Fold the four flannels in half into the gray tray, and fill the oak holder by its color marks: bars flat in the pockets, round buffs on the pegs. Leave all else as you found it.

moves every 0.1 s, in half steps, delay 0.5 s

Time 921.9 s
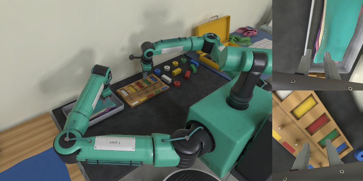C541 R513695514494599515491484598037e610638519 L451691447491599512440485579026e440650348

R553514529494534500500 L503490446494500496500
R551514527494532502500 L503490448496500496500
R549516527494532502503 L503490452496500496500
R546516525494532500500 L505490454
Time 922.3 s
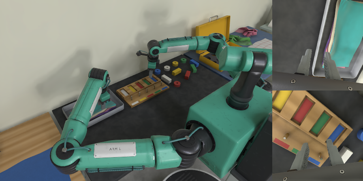C541 R524697521497599511518489598041e620639522 L451689435493599509440489579026e441650338

R544516525494530500500 L503492456496500498500
R542516523496528500500 L503492458494500498500
R538516521496526500503 L503492460494500498500
R536516519496524500500 L503492464496500498500
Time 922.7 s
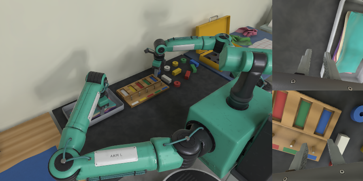C541 R535701527499600507543494590044e631642524 L451687424496600506440493580026e442650329

R532516515496522500500e524502500 L503494468498502498500
R528514513496518500500e520502500 L503494470498502498500e508492478
R524510514498516500500 L501494474498500498500e506492486
R516506508 L502494486e502498496
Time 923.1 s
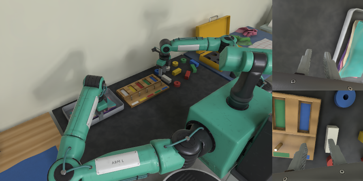C541 R544705533500600504563497578047e639645525 L451685414498600502440497580026e444651322

Le500500502
hold
L502498498
hold
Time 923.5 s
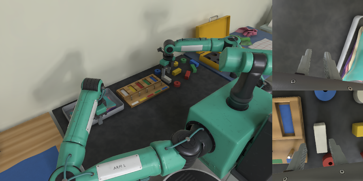C541 R551708537500600500575500566047e644646525 L451684407500600501440499580026e446650316

hold
hold
R502500498
hold
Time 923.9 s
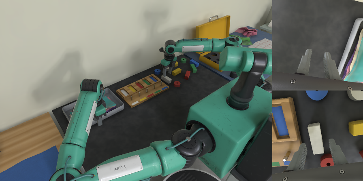C541 R552709537500600500576499565047e645646525 L451684406500600500440500580026e446650315

R502498498
hold
hold
R502502498
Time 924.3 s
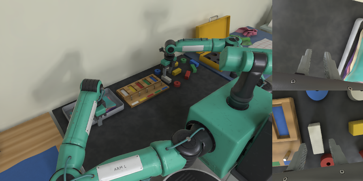C541 R552709537500600500576499565047e645646525 L451684406500600500440500580026e446650315

R502508498498502502500
R502516498
R502522498
R502526496
R502526496500502500500
R502524496
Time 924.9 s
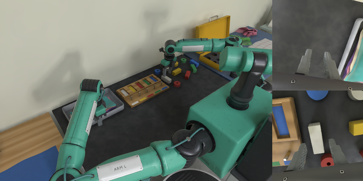C541 R552710537500600500576500565047e645647525 L451684406500600500440500580026e446650315

R502520498
R502510498
hold
hold
